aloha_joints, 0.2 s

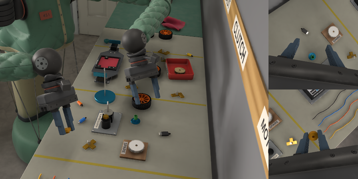R joints 84 68 -72 104 -117 82 -148, 843 -518 990, 52 -18 -84, -2 -98 20, 24. L joints 97 10 -92 81 -110 68 54, 922 -210 976, 51 -20 -84, -37 -93 0, 73. Torso joints 536. Camera 1422 -959 1646, -49 65 -58, 78 62 4
[1.700, 0.169, -1.613, 1.406, -1.912, 1.195, 0.946, 0.67, 1.459, 1.186, -1.265, 1.816, -2.043, 1.432, -2.576, 0.22, 0.536]

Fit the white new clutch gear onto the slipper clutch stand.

[1.681, 0.083, -1.619, 1.300, -1.899, 1.139, 0.857, 0.67, 1.458, 1.187, -1.265, 1.817, -2.044, 1.431, -2.575, 0.18, 0.537]
